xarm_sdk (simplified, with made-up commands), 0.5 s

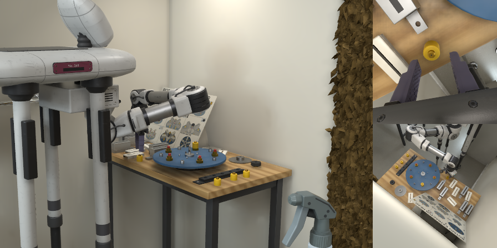R 543 155 63, -1 0 -100, -40 -92 0, 42. Base. Camera -824 -1472 595, 70 69 -20, 70 -71 1
arm.set_servo_cartesian([542.7, 154.6, 62.5, 179.8, 0.4, -23.7])
arm.set_gripper_position(323)
base.move(0.0, 0.0, 0.0)

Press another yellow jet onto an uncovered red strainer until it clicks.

arm.set_servo_cartesian([545.8, 157.5, 25.2, 179.9, 0.5, -23.7])
base.move(-0.1, 0.0, 0.0)
